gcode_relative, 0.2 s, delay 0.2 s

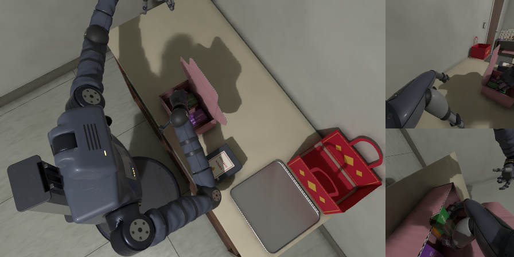R 423 217 833, 49 10 -86, -14 99 3, 45, tips 15 16 124, 24 78 125, 6 75 125, -11 43 56, -22 42 51. L 463 570 1030, -8 -59 -81, -91 37 -18, 96, tips 15 12 123, 23 -106 124, 6 -106 125, -10 -40 66, -21 -39 59. Base. Camera 235 -282 2054, 13 29 -95, 91 -41 0

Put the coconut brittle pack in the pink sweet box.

T1 G91 G1 X0.4 Y-1.1 Z0.8 A0.0 B0.0 C0.0 S49.2
T1 M100 (thumb) -0.7 -7.9 0.2
T1 M100 (index) 0.1 5.2 0.2
T1 M100 (middle) -0.2 4.7 -0.2
